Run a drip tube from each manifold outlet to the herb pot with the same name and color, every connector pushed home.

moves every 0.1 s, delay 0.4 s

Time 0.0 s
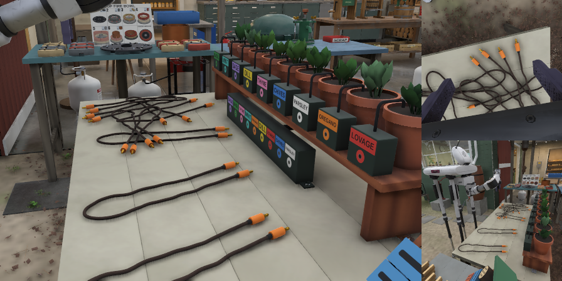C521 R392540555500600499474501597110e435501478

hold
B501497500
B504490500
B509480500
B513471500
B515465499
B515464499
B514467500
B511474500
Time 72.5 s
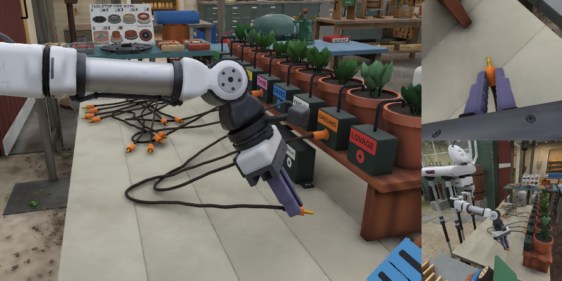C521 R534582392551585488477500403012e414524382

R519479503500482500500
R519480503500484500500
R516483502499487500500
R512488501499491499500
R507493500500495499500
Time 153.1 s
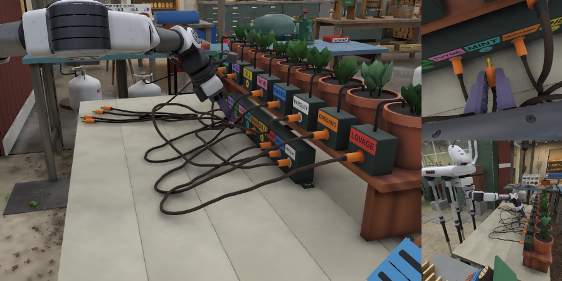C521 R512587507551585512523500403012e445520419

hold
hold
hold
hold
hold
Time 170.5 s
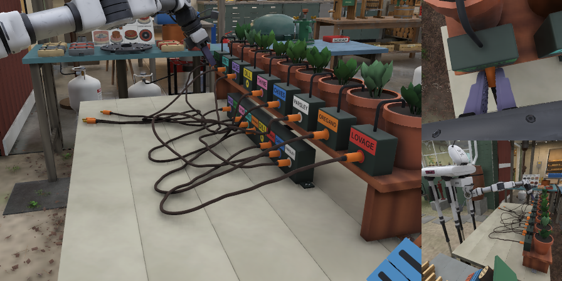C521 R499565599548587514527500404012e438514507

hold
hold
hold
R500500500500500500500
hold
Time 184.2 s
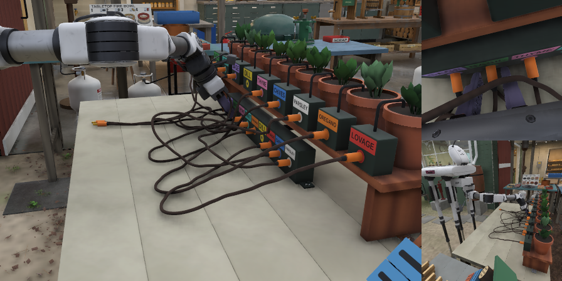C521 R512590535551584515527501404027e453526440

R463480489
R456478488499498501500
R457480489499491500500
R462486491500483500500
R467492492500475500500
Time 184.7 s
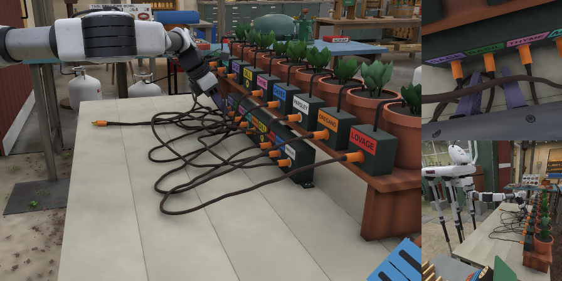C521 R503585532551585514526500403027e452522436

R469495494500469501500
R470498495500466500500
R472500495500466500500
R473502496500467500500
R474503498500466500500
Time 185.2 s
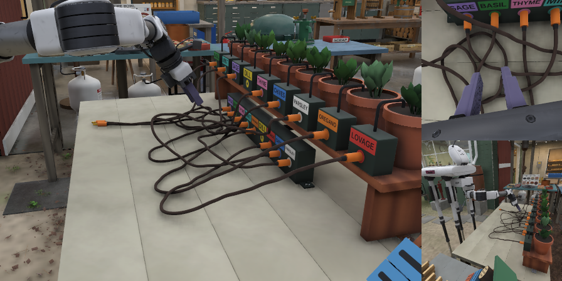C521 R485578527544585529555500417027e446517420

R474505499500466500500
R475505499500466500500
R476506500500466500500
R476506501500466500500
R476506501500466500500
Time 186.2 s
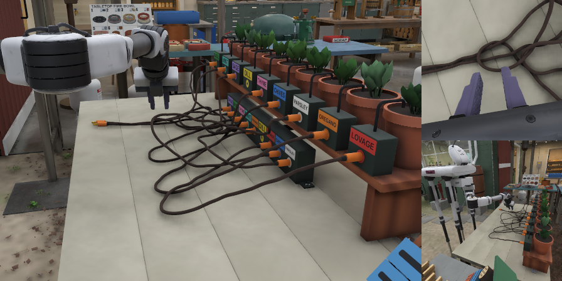C521 R459582525490585552598500518027e440531407

R476503507500466500500
R475502507500466500500
R474502508500467500500
R473502508500467500500
R473501509500466500500
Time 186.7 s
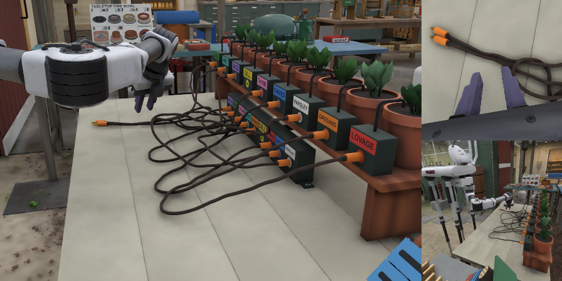C521 R446584528463585538571500570027e445537417

R473501508500467500500
R473501508500469500500
R475501507500474500500
R480501506500480500500
R487501504500487500500
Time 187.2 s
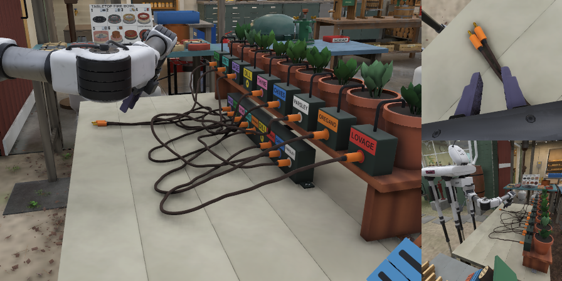C521 R433585532448585511521500598027e452539435

R494501501500493500500
R498500500
hold
hold
R492503497500501500505
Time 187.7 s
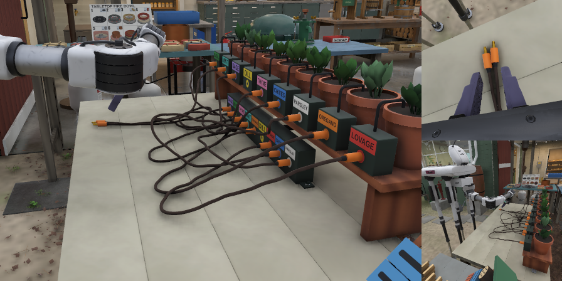C521 R425585534447585494489500599027e454539446

R484506493500502500500
R477509490
R474510488500502500500
R472511488500502500500
R474511488
R481512492500501500500
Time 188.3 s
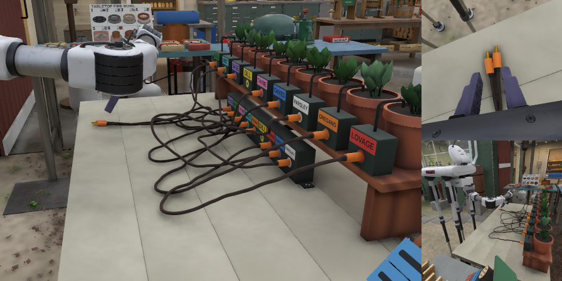C521 R420587532447585495491500600032e453540443

R489513496
R495514499
R497512500
R499508500
R500503502
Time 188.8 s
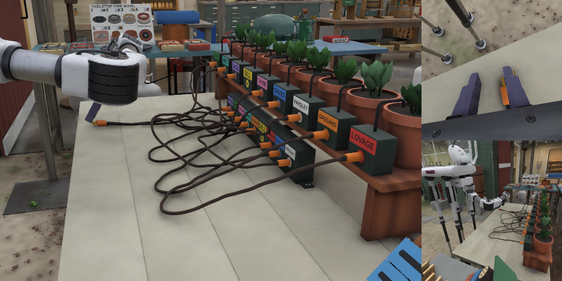C521 R409592527447585496493500600032e452544438

R501500507
R501500512
R501500515
R501500513
R501500505
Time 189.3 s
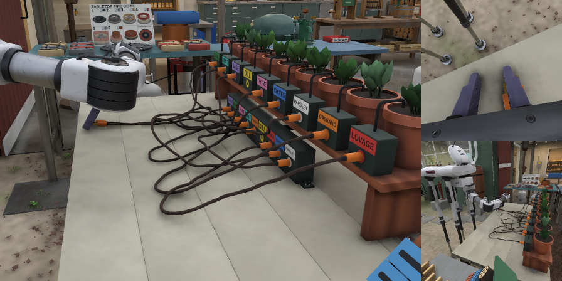C521 R408597527447585496493500600032e452546438

R503500496
R504500491
R506500491
R509500495
R513500498500500500495
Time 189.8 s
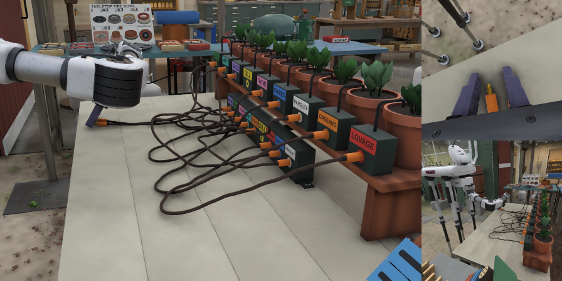C521 R408597532447585496493500600032e453546444

R515500501
R515500502500500500490
R512500504
R509501505
hold
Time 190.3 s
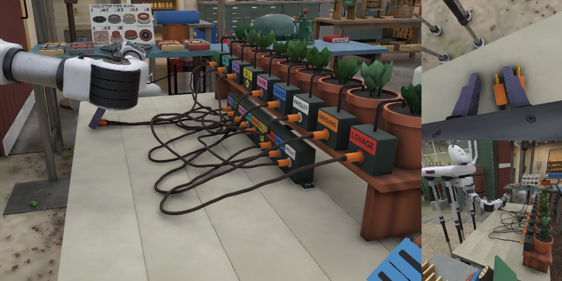C521 R413597529447585496493500600032e452545440

hold
R500500500
hold
hold
R502500500
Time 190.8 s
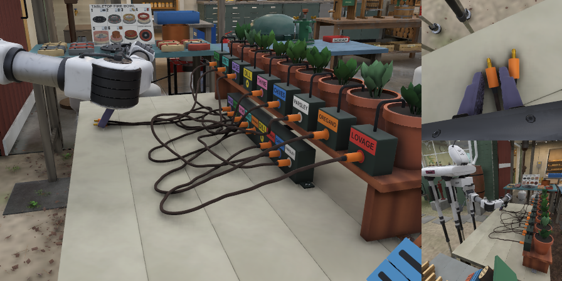C521 R417597531447585496493500600022e452545442

R503501500500499500478
hold
hold
hold
hold
hold
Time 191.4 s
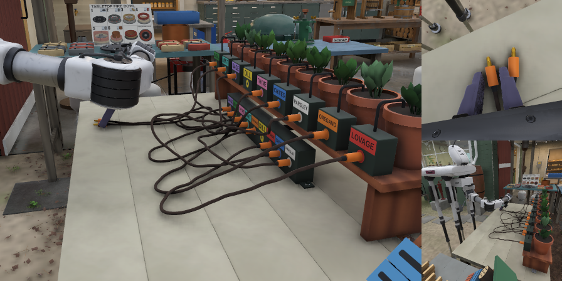C521 R418597531447585496492500600023e452545442

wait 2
R504489497
R510478494500502500500
R521470489500510500500
R529471485500519500500
R535475481500526500500
R536480480500529500500
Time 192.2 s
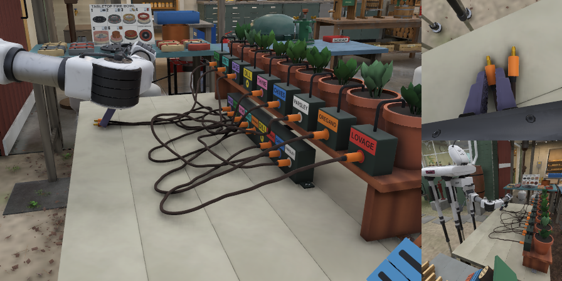C521 R419594530447585496492500600012e453543440

R535485481500531500500
R535488482500531500500
R534491482500531500500
R534492482500531500500
R532492482500531500500
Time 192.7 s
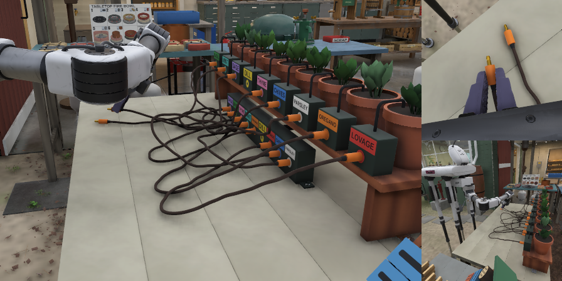C521 R434582522450585516530500595012e447538421

R532492483500531500500e480490470
R531493483500531500500e481487474
R531494483500531500500
R531494483500531500500
R531492484500531500500
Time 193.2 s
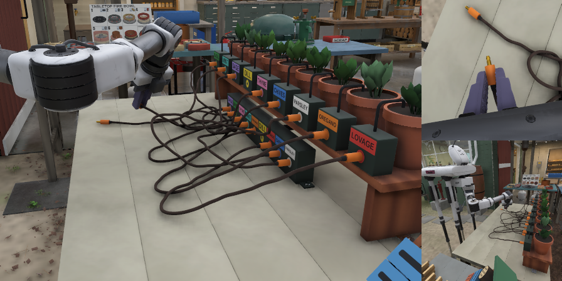C521 R451577514465585540575500566012e437535404

R530493484500531500500
R530494484500531500500
R531494483500531500500
R531493483500531500500
R531493483500531500500
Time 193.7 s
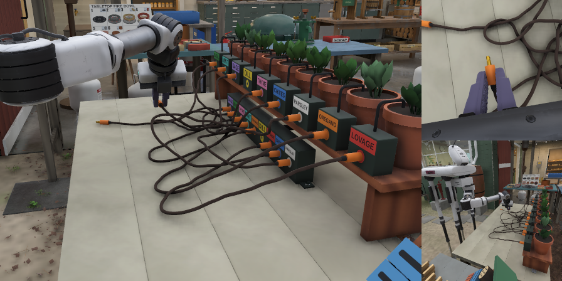C521 R467574506490585552598500518012e429528394

R531493483500531500500
R532493483500531500500
R532493482500531500500
R533493482499532500500
R535493482499532500500e506479512
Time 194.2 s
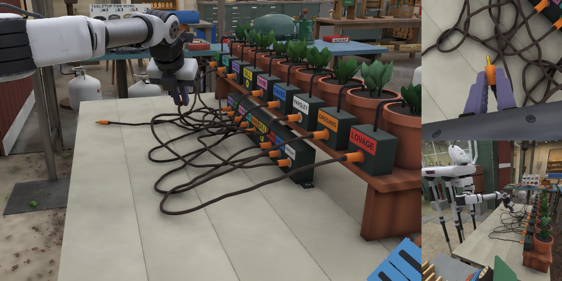C521 R481571498516585551595500470012e424520390

R536493481500531500500e508482514
R537493480500531500500e510486515
R536493480500529500500e511485518
R534495482499526500500e512489518
R528505489499516500500
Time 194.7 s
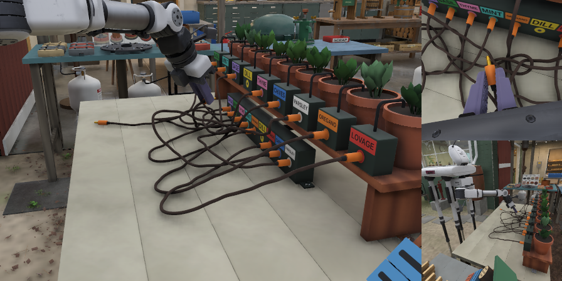C521 R499568489541585533562500421012e425506395

R522516498
R517524503
R514526504
R509528503
R505529501
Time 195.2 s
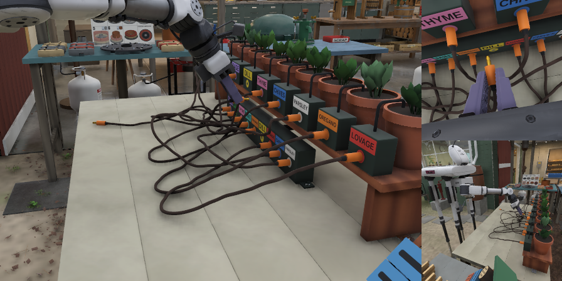C521 R516567482551585514526500403012e431504403

R501529500
R500527500
R499525500
R498521500
R498514500
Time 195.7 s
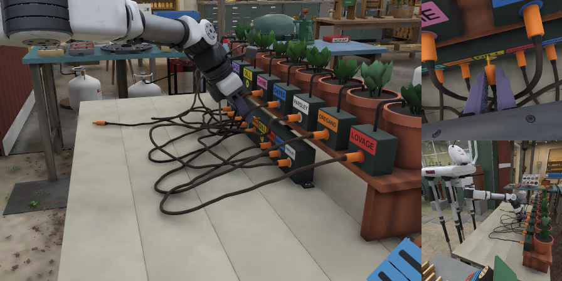C521 R521580483551585514526500403012e436512405

hold
hold
hold
hold
R503504503501501500500
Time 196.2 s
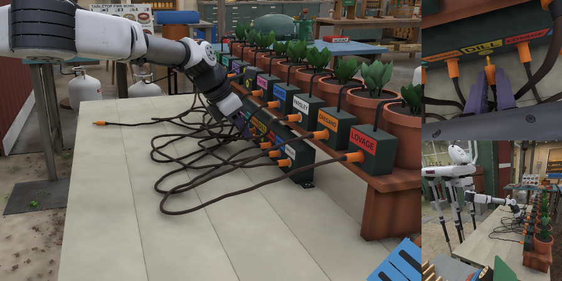C521 R521589482551585513526499404012e437516405

R508506505502502500500
R510505505
R511504504
R513502504
R517502505
R517502505
R520502505
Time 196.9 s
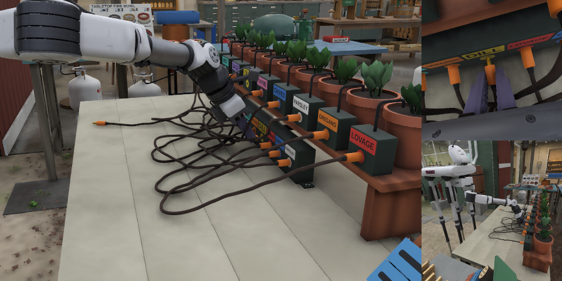C521 R523590484551585513525501403012e438518407

hold
hold
R516502504
hold
hold
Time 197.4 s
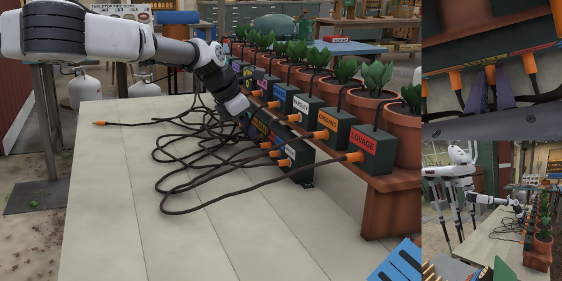C521 R525590484549586513525500403012e440519409

R509501502500500499500
R503501500
R500501499
R497500499500500500500
R497500499
hold
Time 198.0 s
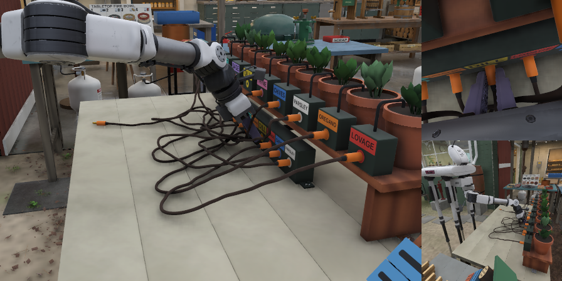C521 R526590484550586513525500403012e440518409

hold
R500499500500500500500 B500500500
hold
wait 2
R500499500500500500515
hold
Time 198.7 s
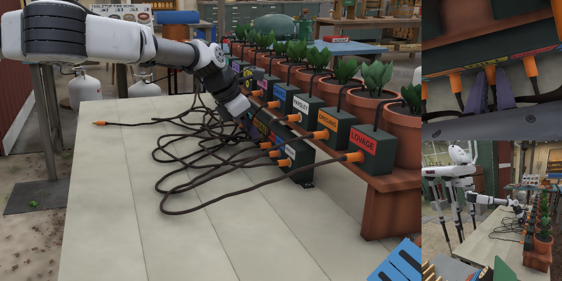C521 R526590484551585513525500403012e439518408

hold
R500500499
R501501499
hold
R498497499
R492487497499501502500
R484474494
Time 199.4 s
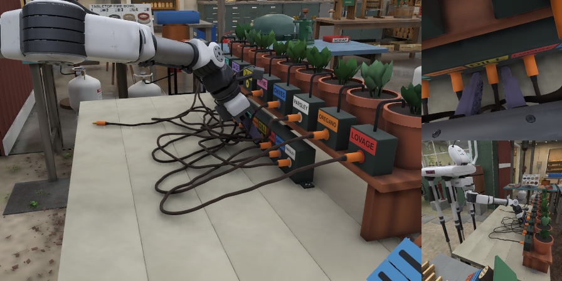C521 R526590485551585514525501403027e439518408

R475459492
R466452491500495500500
R459452491500483500500
R454459492500472500500
R451470496500466500500
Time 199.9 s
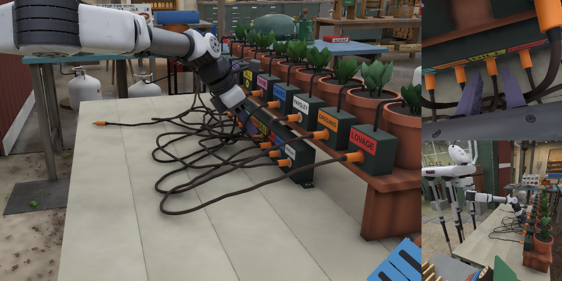C521 R521583483550586513524500403027e437515406

R449481501500465500500
R450493507500464500500
R451503513500464500500
R454510517500463500500
R457513521500463500500
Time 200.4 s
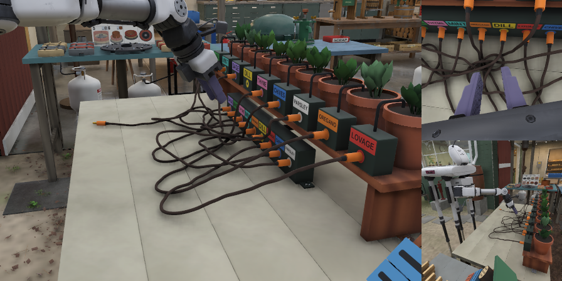C521 R497562480541585533563500422027e418506388

R461515523500464501500
R463516526500464501500
R465517527500465501500
R465517528500465500500
R466516529500465500500
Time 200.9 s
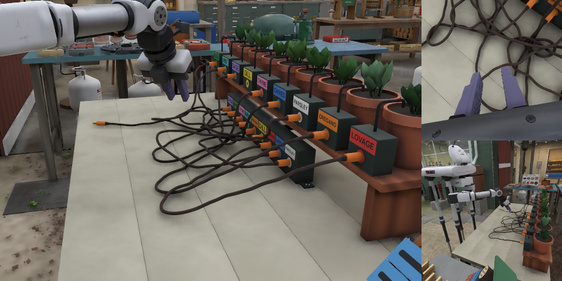C521 R475566488514586550596500474027e415519383

R467516529500464500500
R468515531500464500500
R467515532500464500500
R467514534500465500500
R465513535500465501500
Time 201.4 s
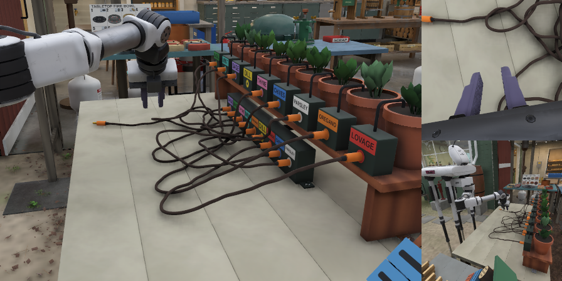C521 R457574501482586549594500534027e427530391

R464512536500465501500
R463512536500466500500
R463511536501468500500
R465509533501472500500
R472506526500478500500
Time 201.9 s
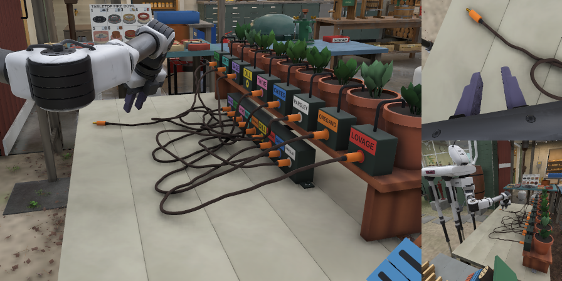C521 R440581518457585529556501583027e443536412

R480503517500485500500
R490501508
hold
hold
R494509500500499500500
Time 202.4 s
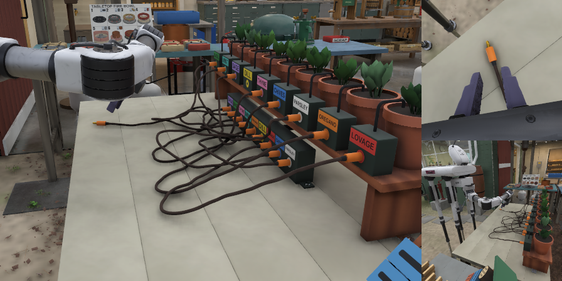C521 R424585532448585508515500599027e452539436

R487517501500497500500
R484522501500497500500
R486521501500498500500
R490519500
R494516500500499500500
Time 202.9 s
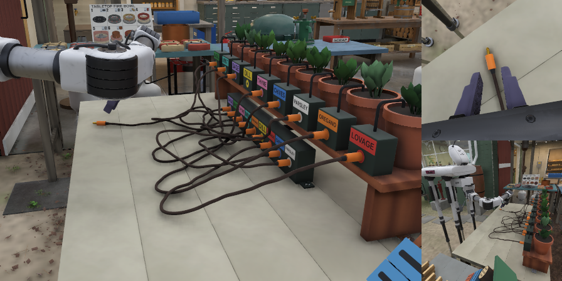C521 R421588533448585506512500599027e452541438

R498509500
hold
hold
R500500500500500500473
hold
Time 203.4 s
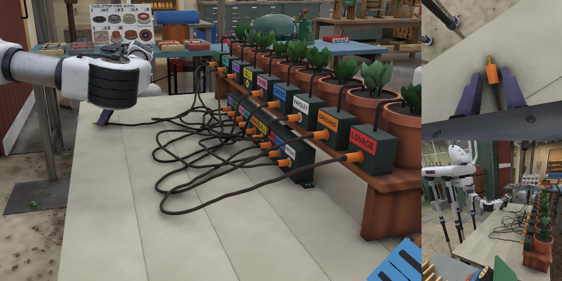C521 R417597533447585505510500600027e452545439

hold
hold
hold
hold
hold
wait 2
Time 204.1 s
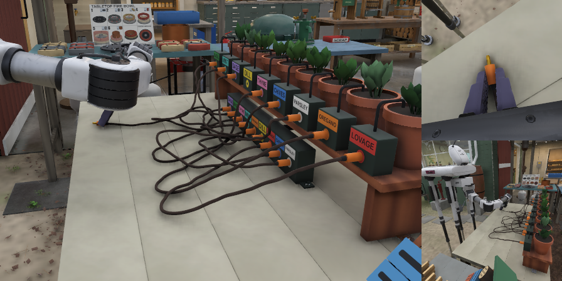C521 R417597533447585505510500600012e452545439

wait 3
R504490500500502500500
R510480499500505500500
R521473497500513500500
R528473496500522500500
R534475495500528500500
R534479495500530500500
R535483495500530500500
R535487495500529500500
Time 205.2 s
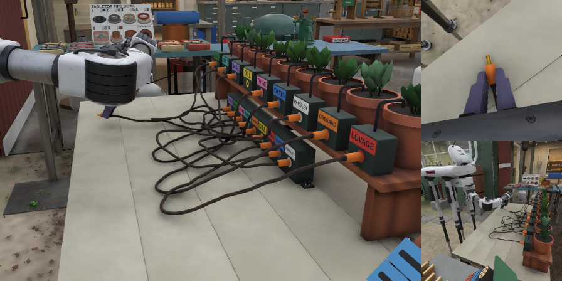C521 R424588532449585514526500597012e451540433

R535490495501529500500
R535492495501530500500
R534494495500530500500
R533494495500529500500
R533495496500529500500
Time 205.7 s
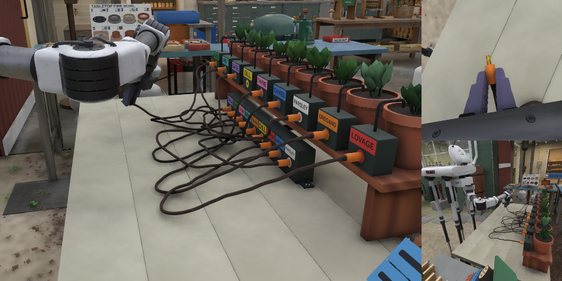C521 R441580530462585537570500571012e446535419

R533495496500530500500
R533495496500530500500
R533494495500530499500
R532494495500529499500
R532494496500529500500
